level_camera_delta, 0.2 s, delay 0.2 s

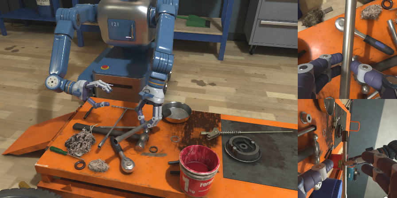R -170 551 893, 96 13 -24, 15 -98 10, 45, tips 0 -32 146, 12 31 147, -12 31 147. L -7 573 743, -24 93 -28, -77 -1 63, 10, tips 0 12 143, 12 -14 146, -12 -14 146. Camera 885, 1 53 85, 100 -1 0

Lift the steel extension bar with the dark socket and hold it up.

R500500500500500500501t500500500i500500500m500500500 L413475516512462527490t500465476i500533481m500534480
